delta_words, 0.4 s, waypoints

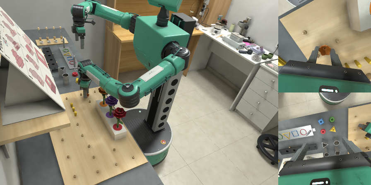R -303 655 1289, 0 100 0, 49 0 -87, 110. L -211 879 1038, 0 100 0, -6 0 -100, 38. Base. Camera 922, 9 62 78, 99 -15 0

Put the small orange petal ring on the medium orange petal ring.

R tipaway 0 L right 3 up 74 near 2 ccw 7 close 1 B500500500
